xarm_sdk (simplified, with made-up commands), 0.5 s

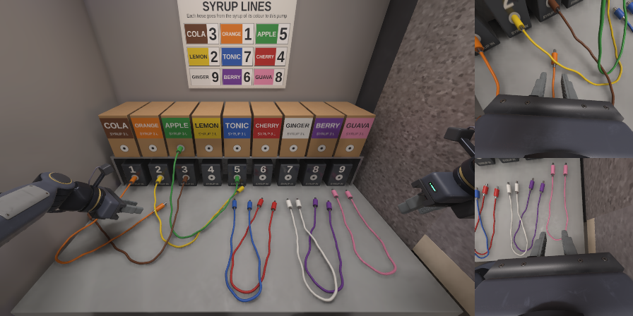R 340 -386 218, 42 0 -91, 0 -100 0, 30. L 482 335 70, 51 -39 -76, -62 -79 -1, 30. Base. Head 0 31. Camera 61 0 514, 86 0 -52, 0 -100 0
right.set_servo_cartesian([340.4, -386.3, 218.3, 179.9, -24.9, -0.1])
right.set_gripper_position(235)
left.set_servo_cartesian([482.4, 335.2, 70.3, -179.4, -40.3, -38.5])
left.set_gripper_position(228)
base.move(0.0, 0.0, 0.0)
head.move(0.0, 31.0)

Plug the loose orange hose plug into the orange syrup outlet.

right.set_servo_cartesian([340.5, -386.4, 218.3, 179.9, -24.9, -0.1])
left.set_servo_cartesian([493.6, 325.6, 25.7, -179.7, -40.1, -36.8])
head.move(0.0, 31.2)
